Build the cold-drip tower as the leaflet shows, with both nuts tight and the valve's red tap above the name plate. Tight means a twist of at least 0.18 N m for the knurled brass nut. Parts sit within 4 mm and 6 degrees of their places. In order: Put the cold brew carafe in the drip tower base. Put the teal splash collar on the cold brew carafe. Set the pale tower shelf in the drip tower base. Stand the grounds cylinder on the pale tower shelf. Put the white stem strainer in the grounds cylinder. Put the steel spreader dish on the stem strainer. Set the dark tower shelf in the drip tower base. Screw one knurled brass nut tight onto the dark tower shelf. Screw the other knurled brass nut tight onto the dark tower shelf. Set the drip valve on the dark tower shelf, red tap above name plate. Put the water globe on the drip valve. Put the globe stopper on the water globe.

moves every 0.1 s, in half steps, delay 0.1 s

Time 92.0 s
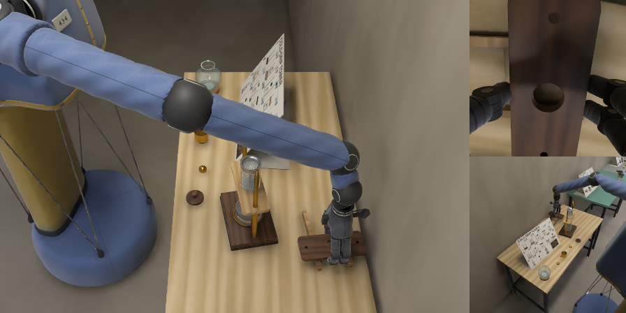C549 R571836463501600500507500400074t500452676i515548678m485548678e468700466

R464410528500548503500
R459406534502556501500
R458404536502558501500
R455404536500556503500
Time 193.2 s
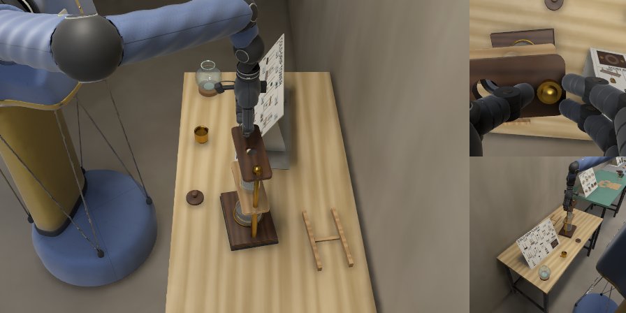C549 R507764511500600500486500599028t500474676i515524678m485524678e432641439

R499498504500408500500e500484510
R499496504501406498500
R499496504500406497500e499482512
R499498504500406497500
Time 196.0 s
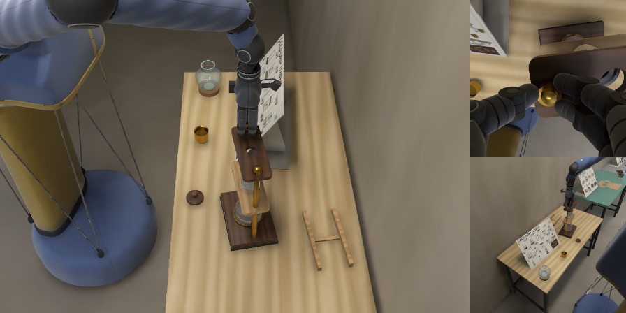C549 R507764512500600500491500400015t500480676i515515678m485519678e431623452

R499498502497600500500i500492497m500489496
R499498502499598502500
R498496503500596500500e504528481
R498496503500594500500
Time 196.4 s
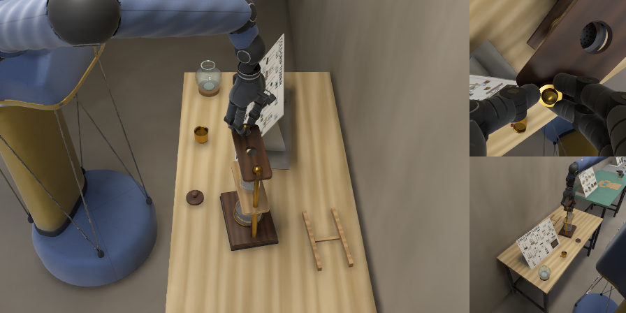C549 R507765512500600500419500441013t500481675i515515677m485518678e432630447

R498498503499594502500
R498498503499594502500e507526488
R499496504499594502500
R499496504500594500500
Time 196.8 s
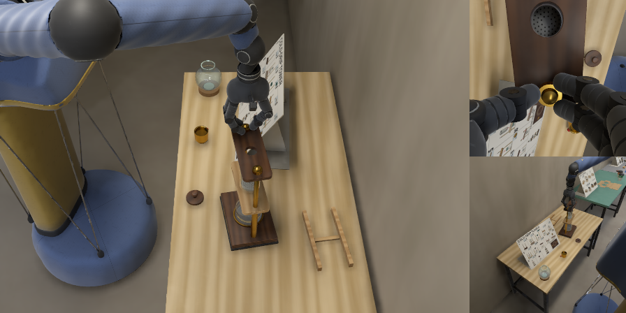C549 R507765512500600500400500500013t500481675i515515677m485517678e432634444

R498498503498594499500e504526485
R498498503497594500500
R499496504499596502500e506524489
R499498504500596500500
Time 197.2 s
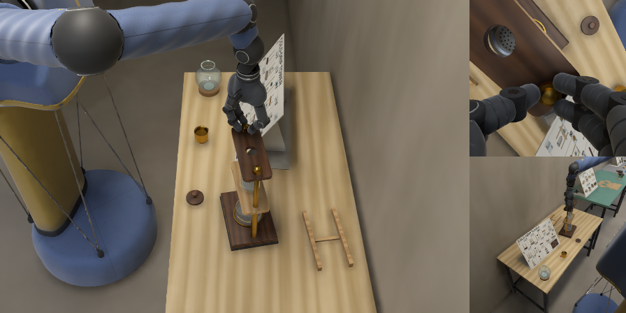C549 R507765511500600500425500566013t500480676i515515677m485517677e433639441

R498498503500594500500e504526485
R499496504500594500500
R499498504500594500500e503524490
R499498504500594500500
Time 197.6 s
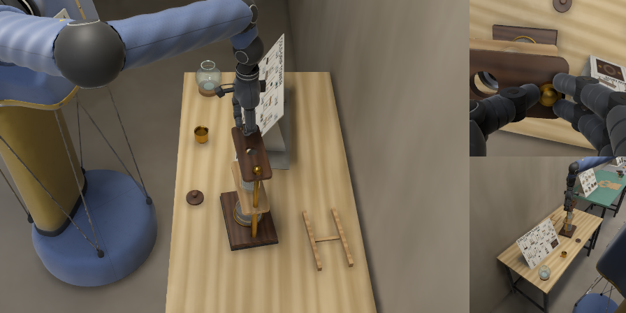C549 R506765512500600500488500599013t500480676i515515677m485517677e433644438

R499496504500594500500e503522490
R500498503500594500500
R499498504499594502500
R499496504499594502500e503520492
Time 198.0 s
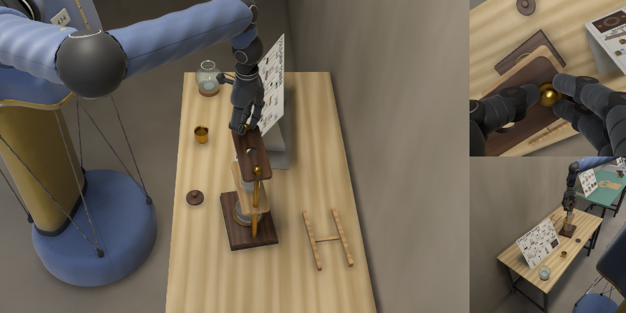C549 R506765512500600500557500582013t500480676i515515677m485517677e434648436

R499498504500594500500
R499496504498594499500e502520491
R498496503498594499500
R499498504500594500500e503522492
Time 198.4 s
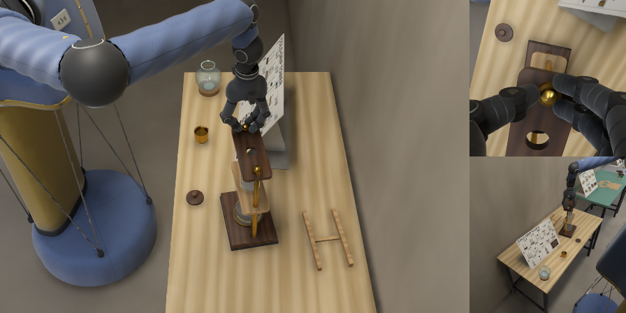C549 R506765512500600500597500524013t500480676i515514677m485517677e434652435

R499498504500586500500
R498496503500552500500
hold
Rt500509498i500494498m500492498
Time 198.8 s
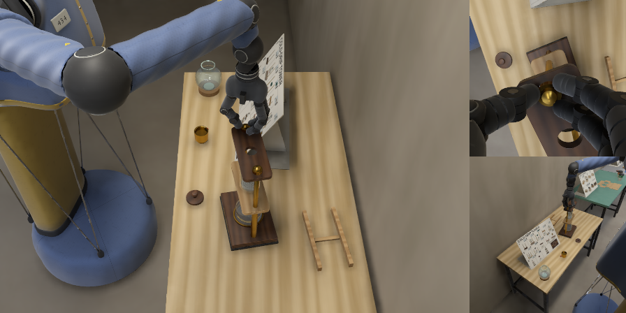C549 R506765512500600500597500475013t500480676i515514677m485517677e435655434

Rt500507498i500495498m500494498
hold
Rm500493498
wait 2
Rt500505498i500496498m500495498e499496502
R498496503t500501500i500499500m500499500e498488503
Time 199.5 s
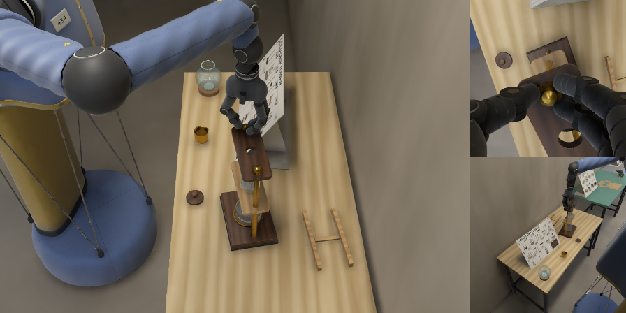C549 R506765512500600500597500475014t500480676i515515677m485517678e435655434

Rt500499500i500501500m500501500e498486503
Rt500498500i500502500m500502500
Rt500496500i500503500m500503500
Rt500495500i500505500m500505500
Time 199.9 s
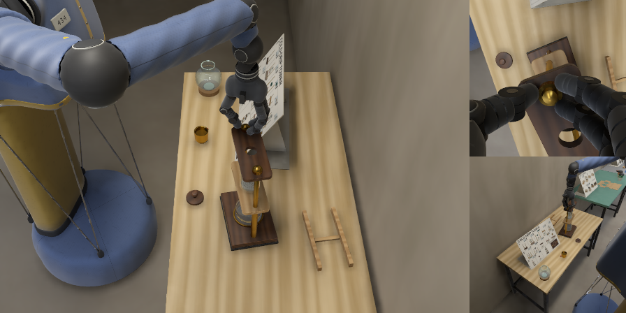C549 R506765512500600500597500475018t500478676i515517678m485520678e434652435

Rt500496500i500508500m500506500
Rt500498500m500504500
Ri500504500
hold
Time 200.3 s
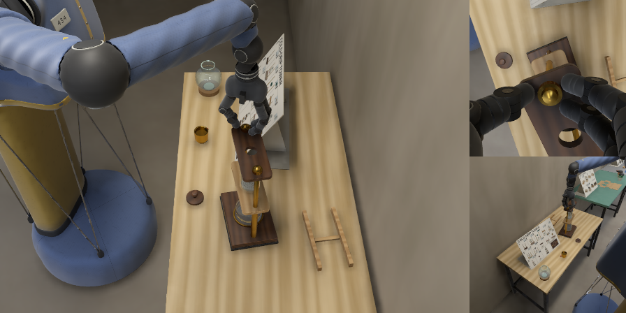C549 R506765512500600500597500475028t500474676i515524678m485525678e434652435

R498496503500492500500e498492503
R496496502500460500500e496478509
R497496500500428500500
R499496502500412500500e498482506
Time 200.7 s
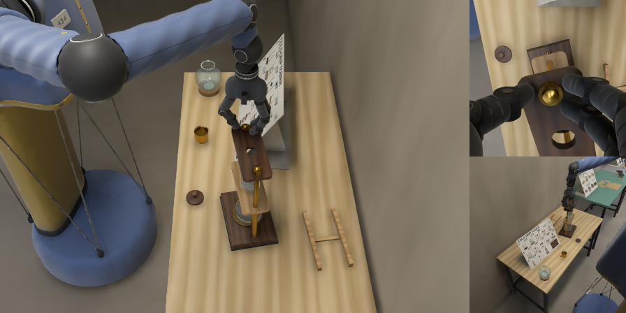C549 R506764512500600500600500496028t500474676i515525678m485525678e434649436

R499498502500408500500
R499496502501406498500e496486505
R500498500501406498500
R500496500500408500500e497482508
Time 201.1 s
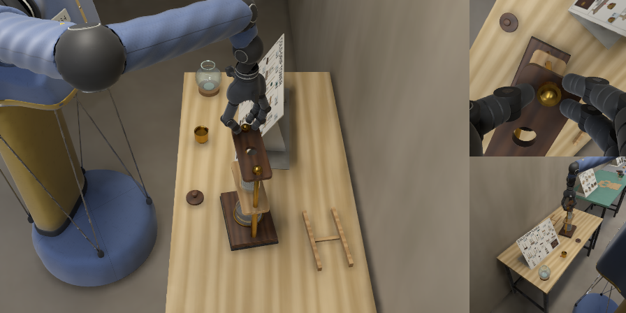C549 R506764512500600500579500562028t500474676i515525678m485525678e433645437

R499498502500410500500
R499496502500412500500
R499498502501412498500
R500498503501408498500
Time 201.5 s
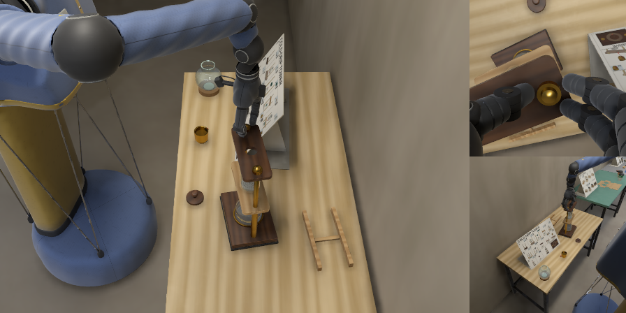C549 R506764512500600500521500598028t500474676i515525678m485525678e433641439

R500498503500406500500
R500496503498406499500
R500496503500406497500e499482512
R499496504501406498500
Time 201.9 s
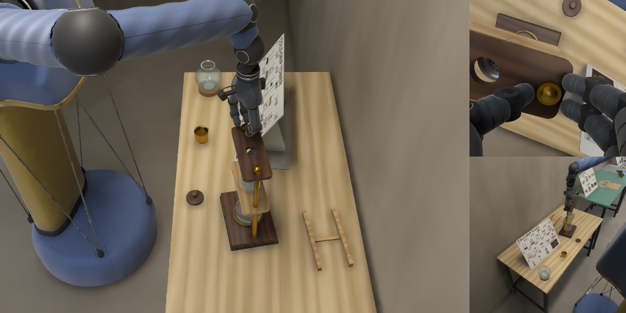C549 R507765512500600500444500583028t500474676i515525678m485525678e432637442

R499496504500406500500e500482513
R500498503500406500500
R499496504500406500500e499480514
R499498504501406498500
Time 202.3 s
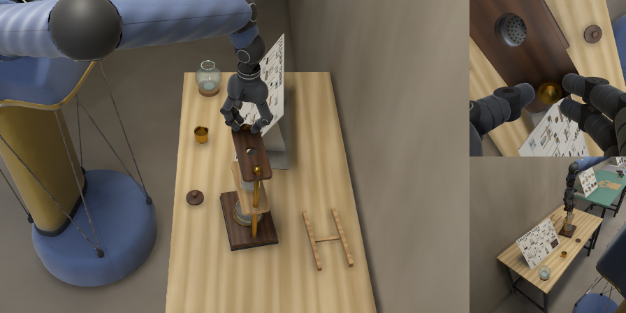C549 R507764512500600500406500533028t500474676i515525678m485525678e432634444

R499496504501406498500e499480514
R498496503500406500500
R496496505500404500500e498478519
R498498506501404498500
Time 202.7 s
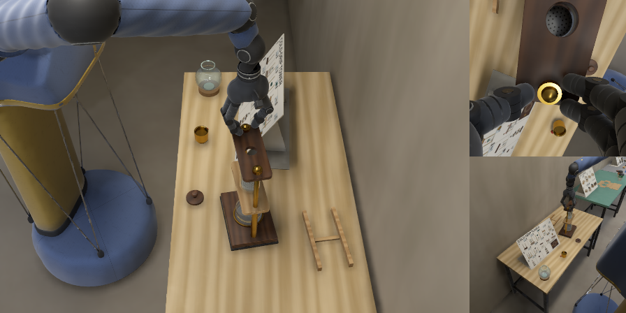C549 R507764512500600500407500462028t500474676i515525678m485525678e432628448

R498496503501402498500e497478518
R496496502500402500500
R496496505500402500500
R496498505501402498500e500480520
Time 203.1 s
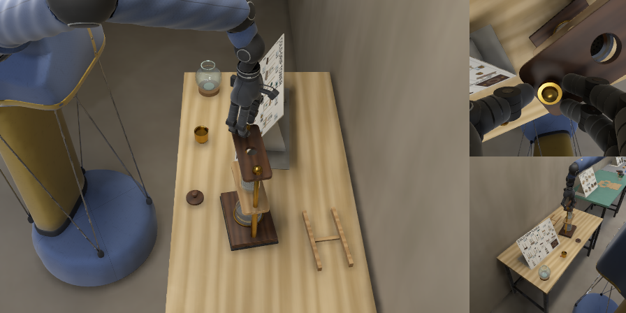C549 R507764513500600500458500409028t500474676i515525678m485525678e431623453

R496498502501402498500
R496498502501402498500e499478524
R498500503500402500500t500504500i500496500m500494500
R498498503500402500500
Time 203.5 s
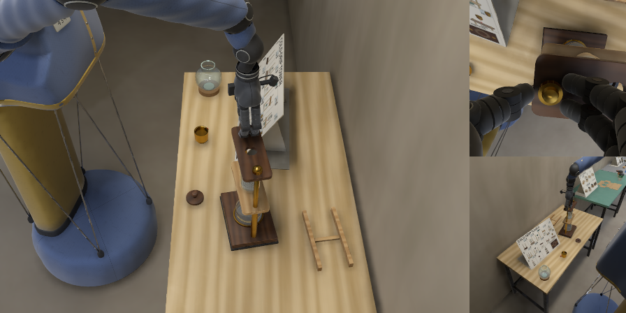C549 R506765513500600500532500405028t500474676i515525678m485525678e430617458

R497498500500410500500t500504500i500496500
R497498500501444498500t500504500i500496500m500494499e500490513
R498498503501488498500t500504500i500496500m500500499e501506496
R499498504500538500500t500499500i500496500e508556446
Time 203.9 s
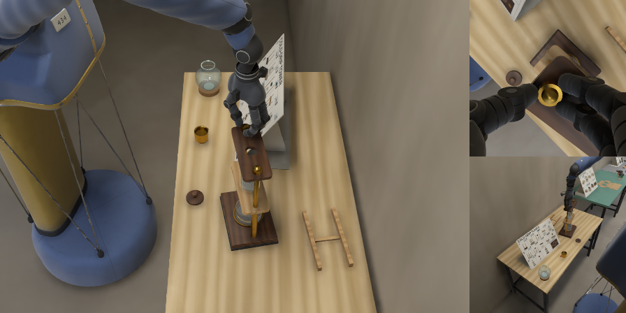C549 R506765512500600500575500433018t500479677i515520678m485520678e430613462

R500498503499578502500t500501500i500501500m500499500e515596411
R500498500499596502500t500504499i500497499m500494499
R499498502500600500500t500510497i500494498m500490498
R500496507498598499500t500514495i500491497m500489497
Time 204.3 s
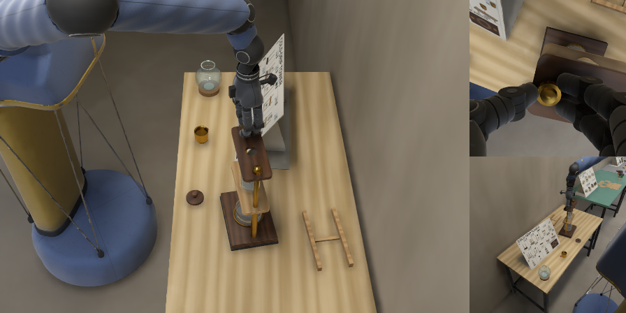C549 R506765512500600500528500404017t500479677i515518678m485518678e431625450

R499498504499598502500m500491497
R500498503499598502500t500513495i500491497m500490496e508528483
R500498500499598502500m500489496
R499496502500598500500
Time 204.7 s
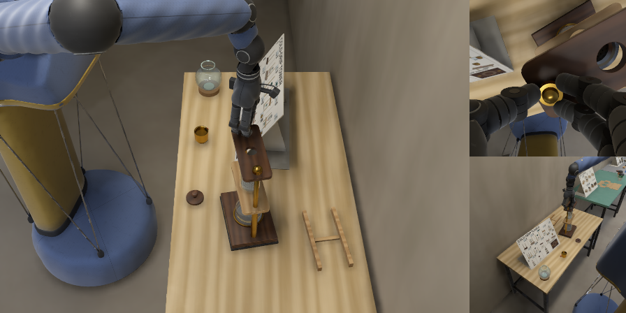C549 R507765513500600500454500411014t500481676i515517678m485517678e432632446

R499498502498596499500e504528485
R499498502497596500500
R499496502499598502500e504524488
R497498500500598500500
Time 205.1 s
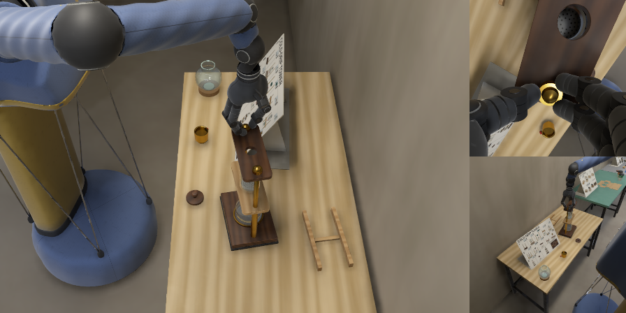C549 R507765512500600500403500475014t500481676i515517677m485517678e433638442

R497496500500596500500
R496496502499596502500e504524488
R496498502499596502500
R496498502499594502500e504520491
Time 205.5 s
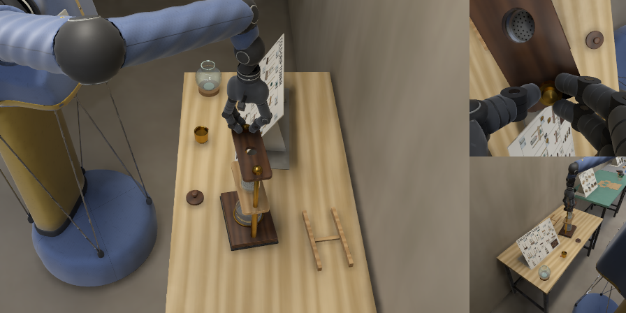C549 R507765512500600500412500547014t500481676i515517677m485517678e433644439

R496496502500594500500
R495496504498594499500
R495498504499592502500e504524491
R496498505499592502500
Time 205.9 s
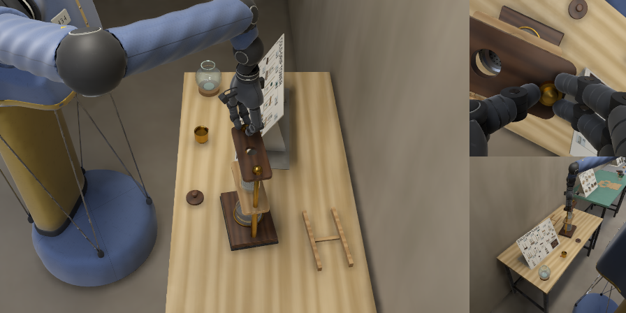C549 R507765511501600500456500590014t500481676i515516677m485517678e433647437

R496496505500592500500e503520492
R496496505500592500500
R496496505500594500500
R496496505500576500500e502518494
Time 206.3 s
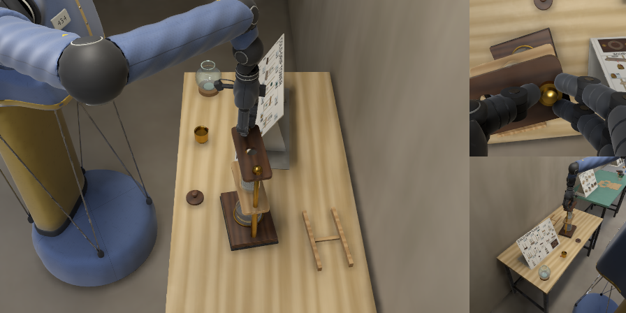C549 R506765512500600500525500597013t500480677i515516677m485517678e434651435

R496498505500538500500
hold
hold
R496496505500538500500
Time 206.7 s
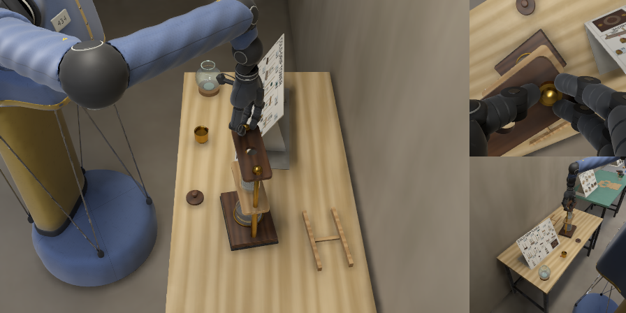C549 R506765512500600500550500587013t500481677i515516677m485517678e434652434

R496496505499576502500t500515494i500490497m500489496e504516495
R498496506500562500500m500488496
R498496506500526500500
R498496503i500491496
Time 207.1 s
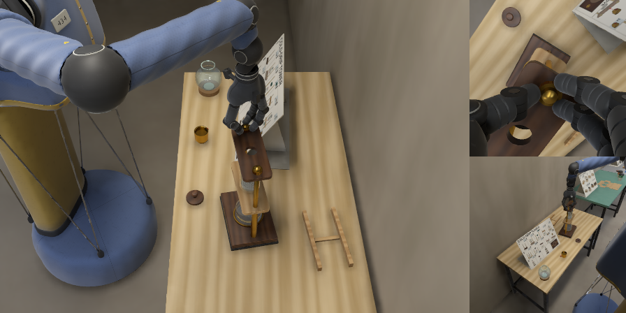C549 R506765512500600500580500560013t500481676i515516678m485517678e434654434

Rm500488495
R498496503500500500500
R498496503500528500500
R498496506500566500500e502514494
R498496506500568500500
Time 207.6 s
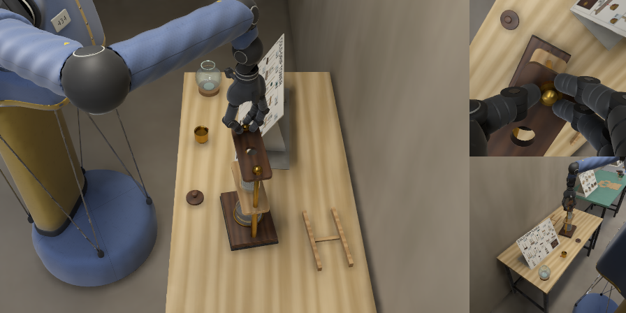C549 R506765512500600500585500553013t500481676i515516677m485517678e434655433

R496496505500536500500
R498496503500510500500
hold
hold
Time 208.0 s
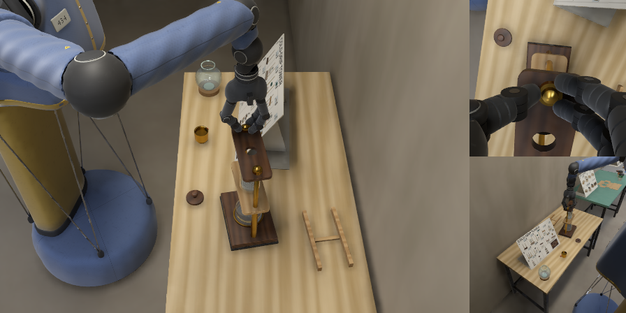C549 R506765512500600500597500523013t500481676i515516677m485517678e435657433

R499496504500540500500
R498496506500578500500e502514497
R498496506500562500500
R499496504500526500500
